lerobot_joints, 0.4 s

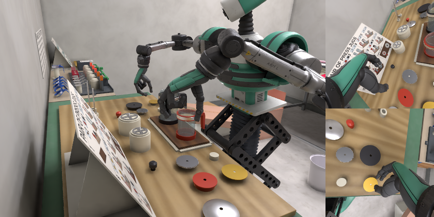R joints 90 85 -86 119 85 -85 62, 380 -324 87, -49 26 -83, 74 -39 -55, 20, tips 15 30 124, 23 64 125, 6 65 125, -10 40 66, -21 39 59. L joints 64 70 -34 101 94 -79 -18, 514 313 222, 1 0 -100, -73 68 -1, 66, tips 15 -6 124, 24 -87 126, 6 -88 125, -10 -40 66, -21 -39 60. Torso joints 233. Base. Camera 799 831 466, -38 -85 -36, -92 40 1
{"right_j1.pos": 90.1, "right_j2.pos": 84.7, "right_j3.pos": -85.9, "right_j4.pos": 119.1, "right_j5.pos": 84.8, "right_j6.pos": -85.5, "right_j7.pos": 62.4, "right_grip.pos": 20, "right_thumb_x.pos": 15.1, "right_thumb_y.pos": 29.8, "right_thumb_z.pos": 124.0, "right_index_x.pos": 23.5, "right_index_y.pos": 64.2, "right_index_z.pos": 124.6, "right_middle_x.pos": 6.1, "right_middle_y.pos": 64.5, "right_middle_z.pos": 124.7, "right_ring_x.pos": -10.2, "right_ring_y.pos": 40.2, "right_ring_z.pos": 65.7, "right_little_x.pos": -20.9, "right_little_y.pos": 39.0, "right_little_z.pos": 59.3, "left_j1.pos": 63.6, "left_j2.pos": 69.7, "left_j3.pos": -34.4, "left_j4.pos": 100.7, "left_j5.pos": 93.8, "left_j6.pos": -78.7, "left_j7.pos": -17.6, "left_grip.pos": 69, "left_thumb_x.pos": 15.5, "left_thumb_y.pos": -6.4, "left_thumb_z.pos": 124.0, "left_index_x.pos": 23.7, "left_index_y.pos": -87.3, "left_index_z.pos": 125.5, "left_middle_x.pos": 6.2, "left_middle_y.pos": -87.6, "left_middle_z.pos": 125.2, "left_ring_x.pos": -9.8, "left_ring_y.pos": -40.1, "left_ring_z.pos": 66.2, "left_little_x.pos": -21.5, "left_little_y.pos": -39.1, "left_little_z.pos": 60.0, "t1.pos": 233.1, "forward.pos": 0.0, "left.pos": 0.0, "turn_left.pos": 0.0}

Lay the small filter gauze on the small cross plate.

{"right_j1.pos": 89.4, "right_j2.pos": 85.2, "right_j3.pos": -86.1, "right_j4.pos": 119.1, "right_j5.pos": 85.4, "right_j6.pos": -85.6, "right_j7.pos": 64.3, "right_grip.pos": 23, "right_thumb_x.pos": 15.2, "right_thumb_y.pos": 28.3, "right_thumb_z.pos": 124.4, "right_index_x.pos": 23.5, "right_index_y.pos": 65.3, "right_index_z.pos": 124.7, "right_middle_x.pos": 6.0, "right_middle_y.pos": 65.7, "right_middle_z.pos": 125.8, "right_ring_x.pos": -10.5, "right_ring_y.pos": 40.3, "right_ring_z.pos": 66.1, "right_little_x.pos": -21.3, "right_little_y.pos": 39.0, "right_little_z.pos": 59.7, "left_j1.pos": 63.4, "left_j2.pos": 71.1, "left_j3.pos": -34.0, "left_j4.pos": 101.2, "left_j5.pos": 93.5, "left_j6.pos": -78.5, "left_j7.pos": -16.0, "left_grip.pos": 69, "left_thumb_x.pos": 15.3, "left_thumb_y.pos": -6.3, "left_thumb_z.pos": 124.0, "left_index_x.pos": 23.7, "left_index_y.pos": -87.2, "left_index_z.pos": 125.6, "left_middle_x.pos": 5.5, "left_middle_y.pos": -87.5, "left_middle_z.pos": 125.2, "left_ring_x.pos": -9.8, "left_ring_y.pos": -40.1, "left_ring_z.pos": 66.6, "left_little_x.pos": -21.3, "left_little_y.pos": -39.1, "left_little_z.pos": 60.3, "t1.pos": 233.1, "forward.pos": 0.0, "left.pos": 0.1, "turn_left.pos": 0.0}
